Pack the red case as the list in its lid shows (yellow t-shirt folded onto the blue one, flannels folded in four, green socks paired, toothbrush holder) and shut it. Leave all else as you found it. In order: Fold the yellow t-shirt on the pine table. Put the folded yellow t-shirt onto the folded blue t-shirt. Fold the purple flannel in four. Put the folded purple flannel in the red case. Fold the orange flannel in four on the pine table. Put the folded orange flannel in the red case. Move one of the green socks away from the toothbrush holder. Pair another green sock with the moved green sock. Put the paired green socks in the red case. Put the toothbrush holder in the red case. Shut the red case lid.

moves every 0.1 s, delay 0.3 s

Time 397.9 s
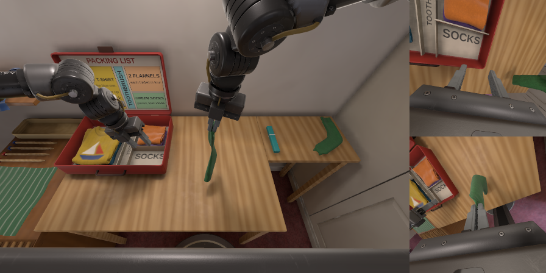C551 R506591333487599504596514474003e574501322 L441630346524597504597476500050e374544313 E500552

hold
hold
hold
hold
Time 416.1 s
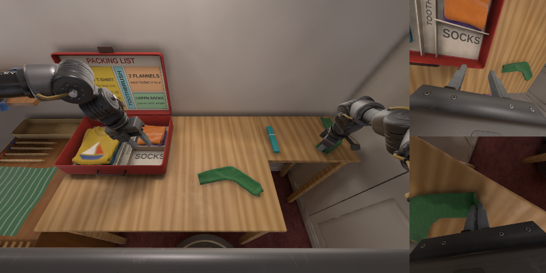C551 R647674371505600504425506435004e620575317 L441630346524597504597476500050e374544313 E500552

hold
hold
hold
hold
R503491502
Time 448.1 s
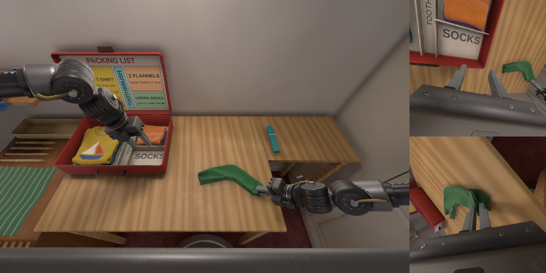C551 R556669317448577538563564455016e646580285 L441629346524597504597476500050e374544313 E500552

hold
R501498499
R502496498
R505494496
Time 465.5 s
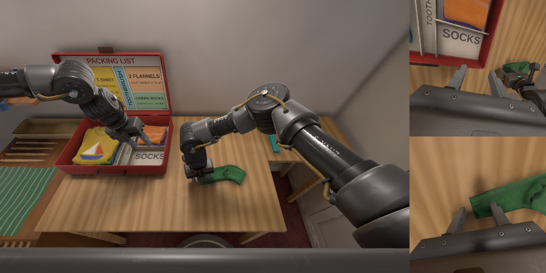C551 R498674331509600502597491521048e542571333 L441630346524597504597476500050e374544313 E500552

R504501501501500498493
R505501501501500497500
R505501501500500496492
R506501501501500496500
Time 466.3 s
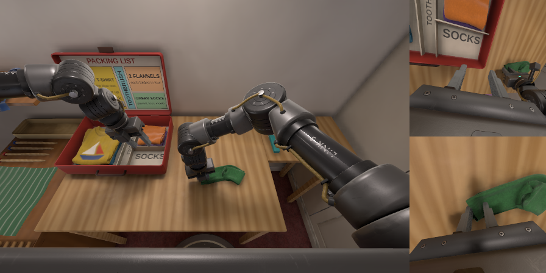C551 R501674331515599504597484521020e539571332 L441630346524597504597476500050e374544314 E500552

R504500501499500504493
R504500501499500507493
R504500501498500508500
R503500501498500506500
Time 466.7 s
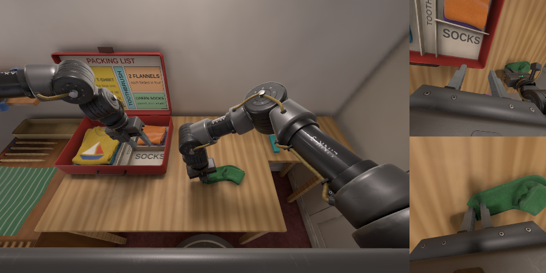C551 R502674331514599503597486521008e543570333 L441630346524597504597476500050e374544314 E500552

hold
R500500500500500501490
hold
hold
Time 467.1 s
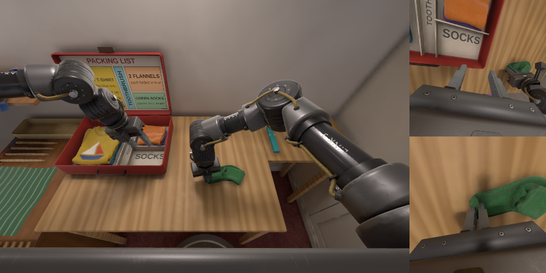C551 R503674332505600501598495521006e550570334 L441630346524597504597476500050e373544313 E500552

hold
hold
R501495499
R502490500500501500500
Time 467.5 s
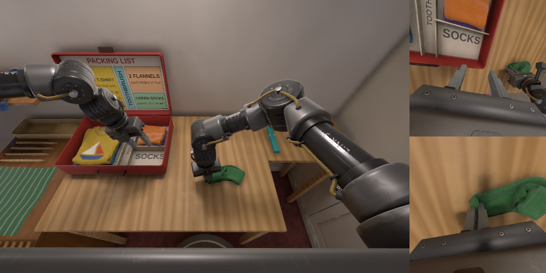C551 R503674332505600501598495521005e550570334 L441630346524597504597476500050e374544313 E500552

R503487501
R504487501500501500500
R505488500500501500500
R505489500500501500500
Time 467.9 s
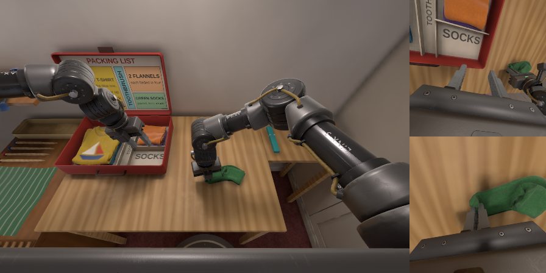C551 R504671332505600501598495520005e551568335 L441630346524597504597476500050e374544313 E500552

R506489502500502502500
R507488502499502504500
R510489502499502505500
R511489502499502505500
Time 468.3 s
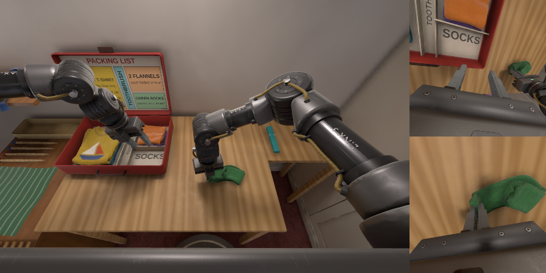C551 R506666332505600501598495519005e555564336 L441630346524597504597476500050e374544313 E500552

R511490503499503505500
R511492503499503505500
R512494502499503506500
R513494502499503508500
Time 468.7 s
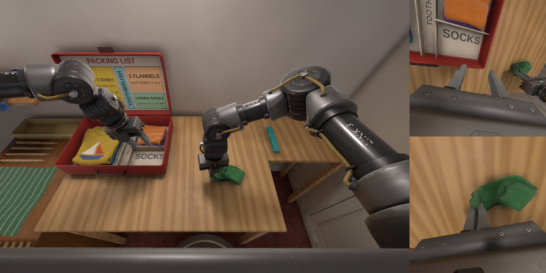C551 R510661333498600500599502516005e565562337 L441630346524597504597476500050e374544313 E500552

R514495503499503509500
R514496503499503509500
R514497502499503509500
R514498501499503509500e537504491
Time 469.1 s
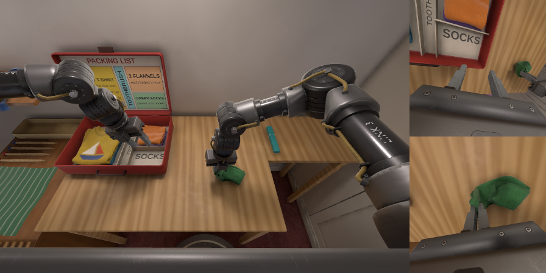C551 R515659334488599499599512511005e579561336 L441630346524597504597476500050e374544313 E500552

R513500500499503510500e538505489
R513502500499503511500
R514503501500504512500
R513504500500503512500
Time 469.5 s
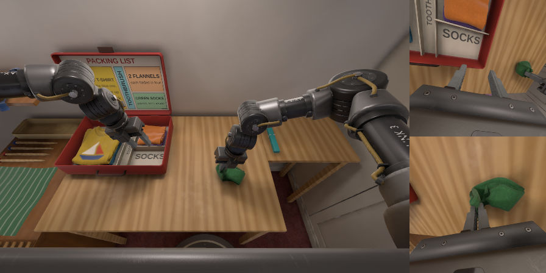C551 R520657335476597499597524507005e594563333 L441630346524597504597476500050e374544313 E500552

R512505500500503512500
R511506500499503511500
R510506500500503511500
R509506500500503510500
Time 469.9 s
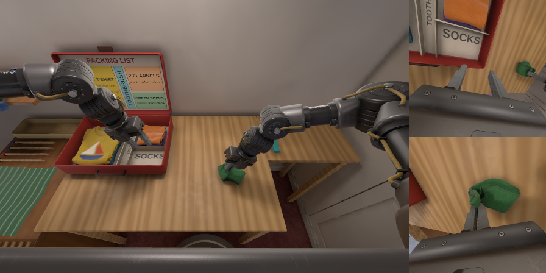C551 R526659335460592500592540503005e610568325 L441629346524597504597476500050e373544313 E500552

R509507499500503510500
R508508499500502510500
R507508500501502510500
R507508500501503509500
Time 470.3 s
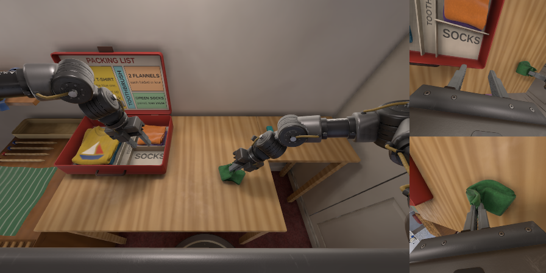C551 R530661335447585501585553498005e621574317 L441629346524597504597476500050e374544313 E500552

R504505499500502506500
hold
hold
R500500500
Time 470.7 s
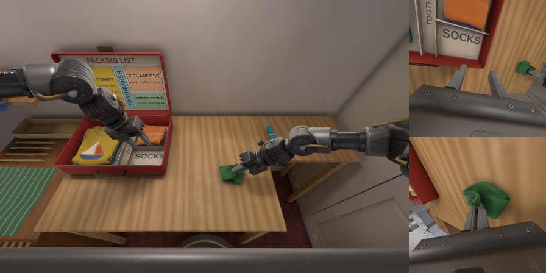C551 R533665335437577503577563496005e627579311 L441629346524597504597476500050e374544313 E500552

L501500500
R502502501500500501500 L508502498
R503503502500500502500 L514504497
R504503503500500503500 L518505496
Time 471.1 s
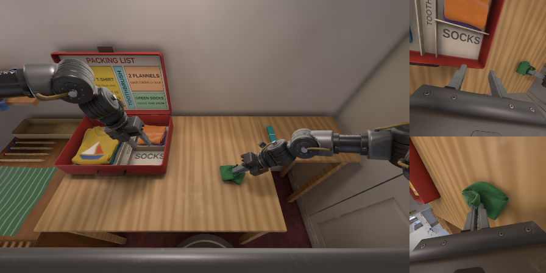C551 R533665335436577503577564496005e627579310 L441629346524597504597476500050e374544313 E500552

R503502502501500502510 L518504496
R503501501501500500505 L518504496499500501500
R503499500500500498508 L518505496
R503498500500500497500 L518505497
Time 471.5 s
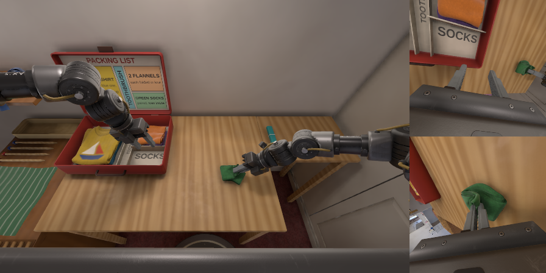C551 R534666336434575503575566496005e628580309 L447631344524597504597476500050e378545317 E500552

R502498500500500497515 L518504496
R502499499499500497500 L518504496500499500500
R501499499499500497500 L518505496500499500503
R501499500500500498500 L517505496
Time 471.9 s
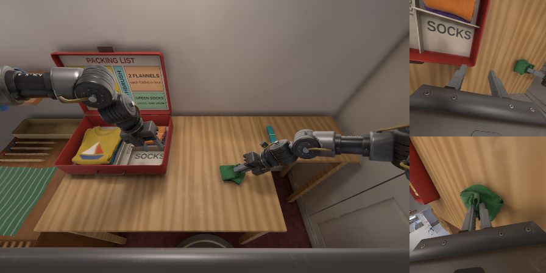C551 R535665336436577504577564496023e628579310 L454633343523597504597477500050e384546322 E500552

L518504496499500500500
R502499500 L518504496
R503497500 L518505496
R506494499 L518505496e518501508
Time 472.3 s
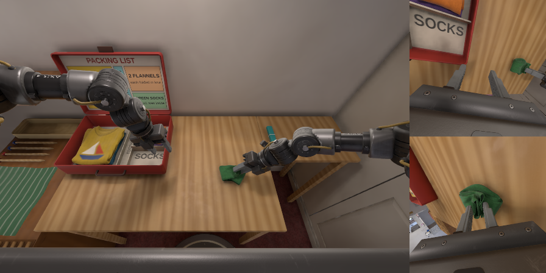C551 R536665336439579503579562496025e627578310 L462635341523597504597477501053e390548325 E500552

R508492499e507490497 L518505496
R510490499 L517504496500500501500
R511488500 L518504496
R512489499 L518505496499499500500
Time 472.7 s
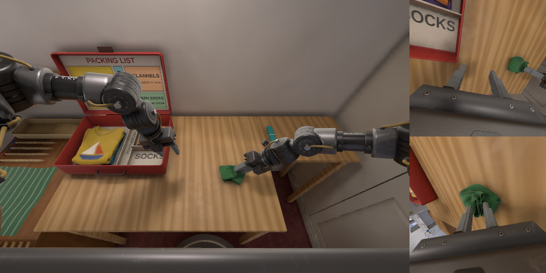C551 R538663336439579504579561496025e629575309 L469636340523597503597477501053e398549329 E500552

R513488500500500500504 L518504496499499500500
R513488500500500498500 L518504496
R513489501500500496507 L518505496
R513489502500499495500 L517505496
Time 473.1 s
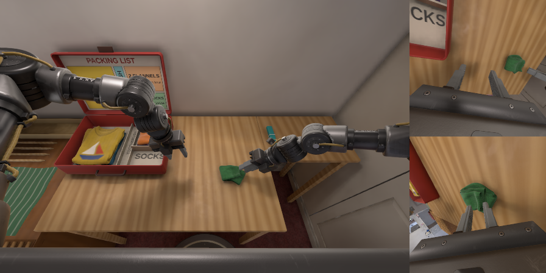C551 R542659336439579504579562496025e633572307 L477639338522597502597478502053e405551332 E500552

R514489503499499495503 L517505496500500500503
R516488504499499495500 L518504497
R517487504500500495503 L518504497499500501500
R517487505500500495500 L518505496
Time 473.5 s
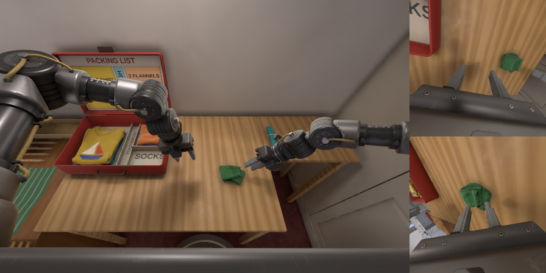C551 R548654336443582503582557497035e635566306 L484641337522598502598478502053e413553334 E500552

R518486506500499495503 L518505495
R518486507499499495500 L517505496500499500500
R517487507499500496500 L516504497
R511491504500500497500 L511502498
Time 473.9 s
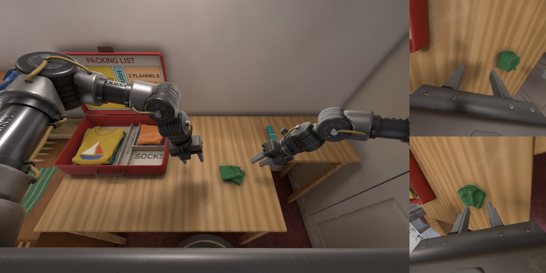C551 R555649338449586503586551497041e637561305 L492643335521598501598479502056e421555336 E500552

R505497501
hold
hold
hold
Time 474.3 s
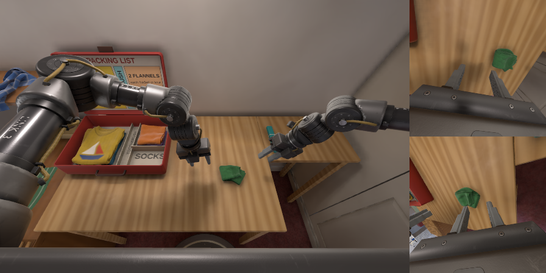C551 R561644340453588502588547497041e638557304 L497644334521598501598479503056e426556337 E500552

hold
L513507501
L526514502500499500500
L532518503500498501500
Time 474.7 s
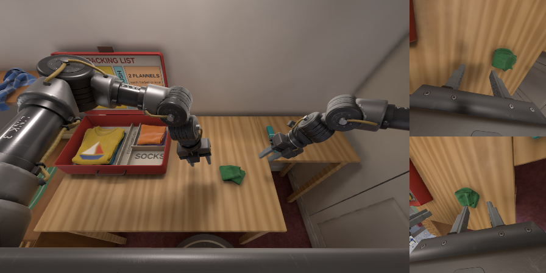C551 R561645340453588502588547497041e638557304 L497644334521598501598479503056e426556337 E500552

L531517503500498501500
L527516502e530511498
L524516502500498500500e526510497
L520515502e523510497
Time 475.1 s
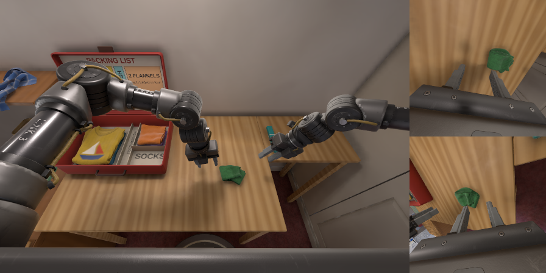C551 R561645340453588502588547497041e638557304 L507650335520598501598480505056e438561337 E500552

L517515501500498500500
R500499500 L514515501
L511515501
L507515500501499500500
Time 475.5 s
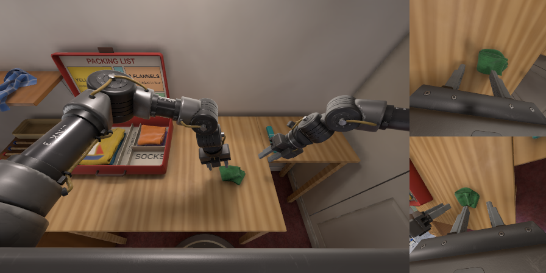C551 R561645340453588502588547497041e638557304 L517657336519598501598481507056e448566336 E500552

L505515500
L504516500
L504515500500500500500
L503513500
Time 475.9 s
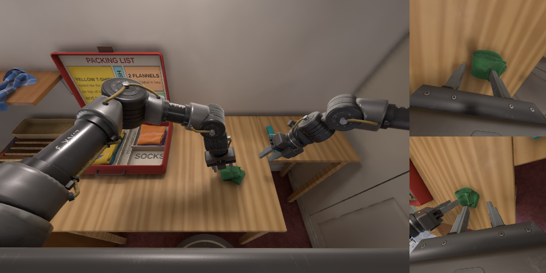C551 R561644340453588502588547497041e638557304 L521663336519598502598481509056e452571334 E500552

L501511500
L500508500
L500506499
L500505499
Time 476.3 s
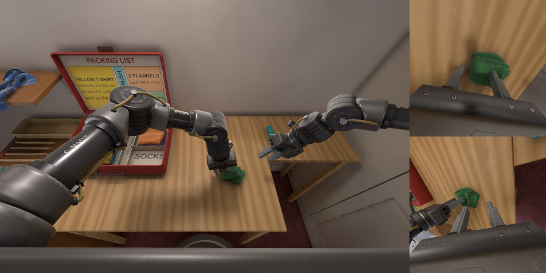C551 R561644340453588502588547497041e638557304 L523669336519598502598481509056e454575333 E500552

L500505500
hold
L500502500
hold
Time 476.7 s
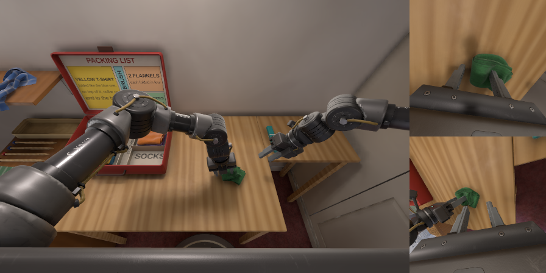C551 R561644340453588502588547497041e638557304 L523672336519598502598481509056e455576332 E500552

hold
hold
hold
hold
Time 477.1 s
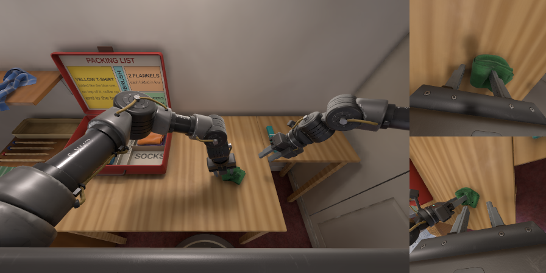C551 R561644340453588502588547497041e638557304 L523672336519598502598481509056e455577332 E500552

L501501501500500499496
L503502501500500498490
L504502501500500497500
L504502501500500496490
L504502501501500496500
L503502501501500496493
L504502501500500496500
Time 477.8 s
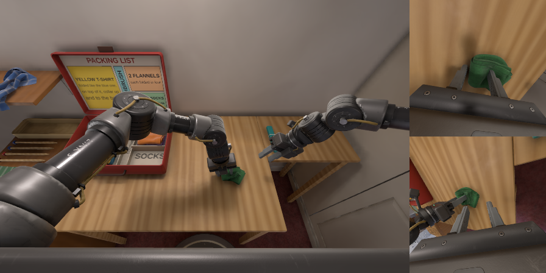C551 R561644340453588502588547497041e638557304 L524672337523597502597477509041e453577333 E500552

L503501500500500498493
L504501500500500501500
L503501500500500503494
L503500500499500506500
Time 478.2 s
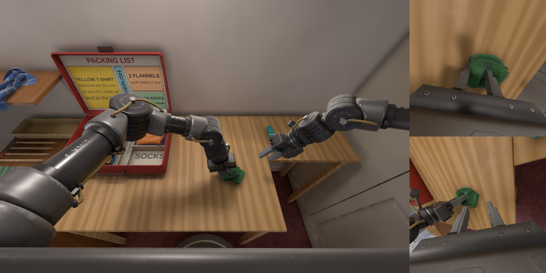C551 R561644340453588502588547497041e638557304 L526672337528596502596472508028e451579333 E500552

L503500500499500509490
L504500501499500510490
L504501501499500510493
L503501500500500506493
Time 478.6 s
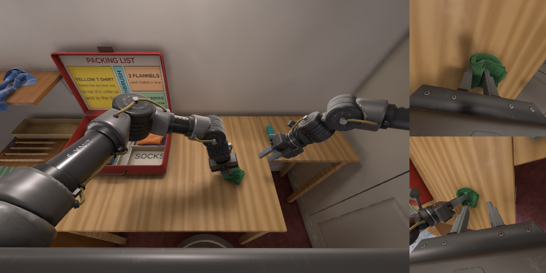C551 R561644340453588502588547497041e638557304 L527672337523597502597477509016e458577332 E500552

L501502500500500503494
L499503500500500501495
L499503501500500500495
hold
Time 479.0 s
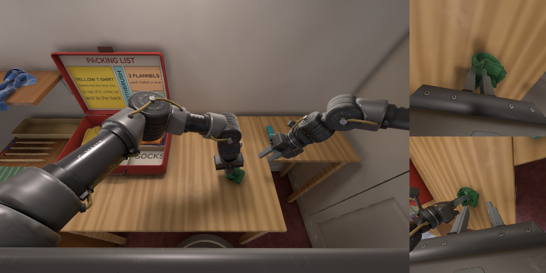C551 R561644341453588502588547497041e638557304 L528671337512599501599488509010e465575330 E500552

hold
hold
hold
hold
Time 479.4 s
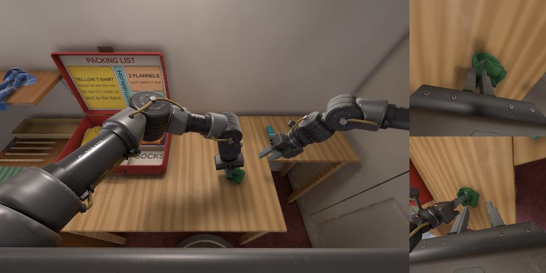C551 R561644341453588502588547497041e638557304 L528671337512599501599488508010e466575330 E500552

L499498500500500499500
L497492500500499497500
L495488501500499496500
L494486501500499496500
L493484501500499496500
L493483501500499496500e481487507
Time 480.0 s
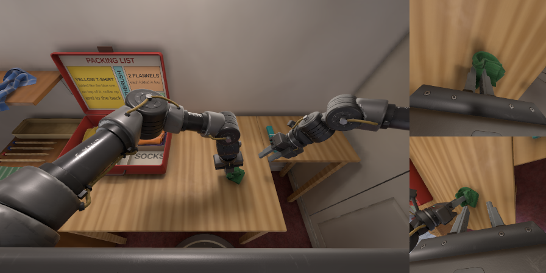C551 R561644340453588502588547497041e638557304 L527668337515599501598485509009e461574331 E500552

L491483501499499496500e480487507
Re499497501 L490482501499499495500e476491506
L488481502499498495500
L485480503500498495500
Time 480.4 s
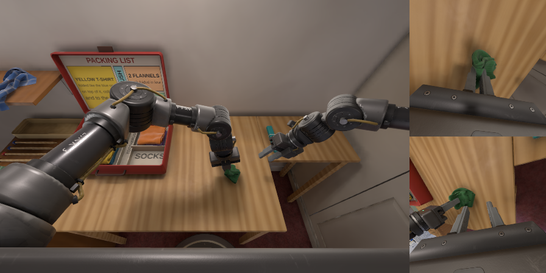C551 R561644340453588502588547497041e638557304 L524661338521598502597479511009e454569334 E500552

L483480503500498495500
L481479503500498495500
L479478504499498496500
L477477505499498496500
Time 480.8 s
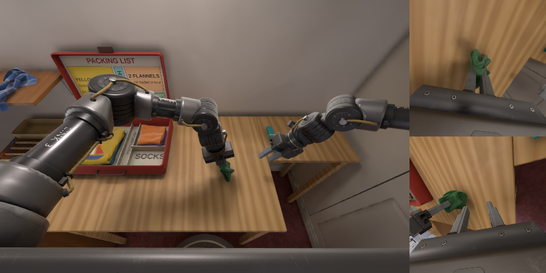C551 R561645340453588502588547497041e638557304 L518653339528596502595472514009e442566336 E500552

L475476506499498495500
L473476505500498495500
L471475506500499495500
L470474506500498495500
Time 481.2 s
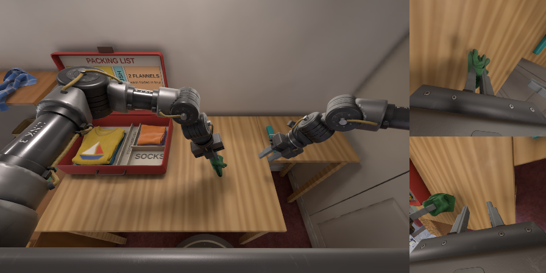C551 R561645340453588502588547497041e638557304 L509644341534594502593466517009e427561336 E500552

Re500501500 L468474506499498496500e459483491
L469474507499498496500
L480483504
hold
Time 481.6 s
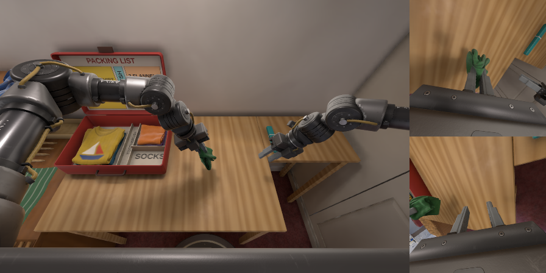C551 R561644340453588502588547497041e638557304 L496633343540592504590461519009e410555333 E500552

hold
hold
hold
hold
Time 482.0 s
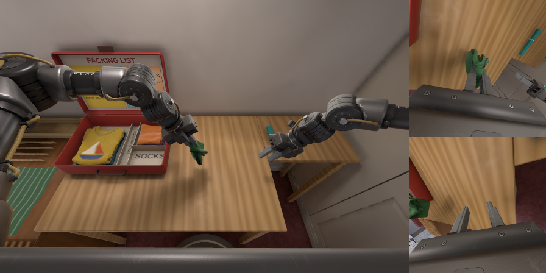C551 R561644340453588502588547497041e638556304 L491628344541591503589459520009e403552332 E500552

hold
L500500500500500499500
L499500501
L484496503
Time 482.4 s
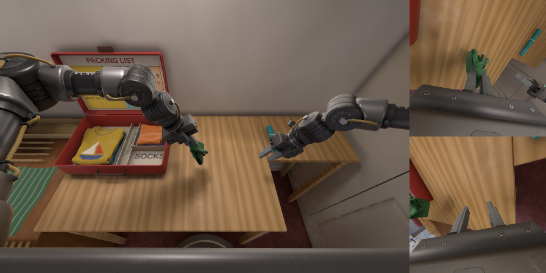C551 R561644340453588502588547497041e638556304 L491629344541591503589459520009e404552332 E500552

L466490506500500499500
L455488507500501498500
L454491507
L457494508500500498500
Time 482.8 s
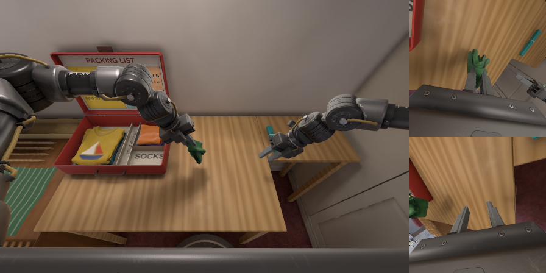C551 R561644340453588502588547497041e638556304 L484627345542591503589458520009e396551329 E500552

L461495508e468493480
L464497507500501499500e474494481
L466498507500501499500
L467500506
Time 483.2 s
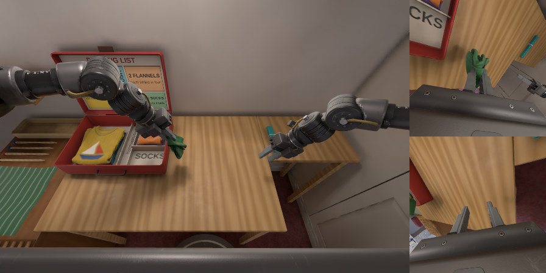C551 R561645340453588502588547497041e638557304 L466624349544590503588456520009e381550320 E500552

L470498507500500499500
L472503506499501498500
L475507506499501497500
L477513506499501497500
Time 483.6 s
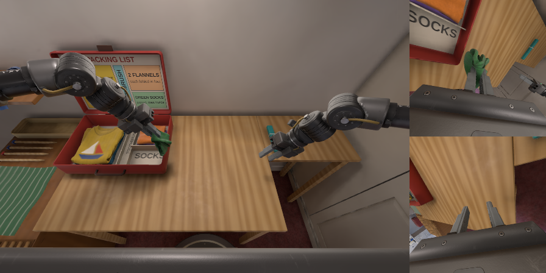C551 R561643340453588502588547497041e638556304 L453622351545589503587455519009e373548313 E500552

L478519506
L482522505500501498500
L487522503500501497500
L492522502
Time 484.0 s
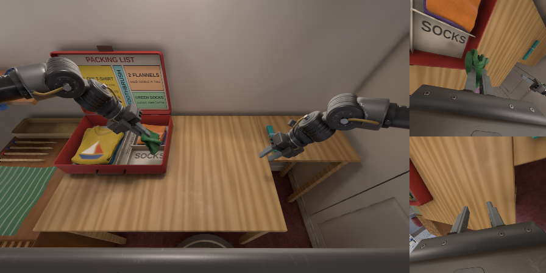C551 R561643340453588502588547497041e638556304 L443627354548588500586452518009e368551309 E500552

L495522501
L498522500
L499522499e503507503
L499523500e504509504
